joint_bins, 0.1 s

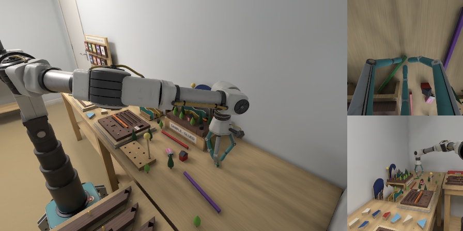R joints 100 69 -119 45 -72 77 6, 521 -685 36, 1 0 -100, -84 55 0, 19, tips 0 -18 198, 14 8 197, -12 7 197. Torso joints 385. Base. Camera 31 -996 554, 56 67 -48, 76 -65 -2

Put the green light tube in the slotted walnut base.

128 129 130 131 125 127 100 42 128 128 128 128 128 128 128 128 128 128 128 128 128
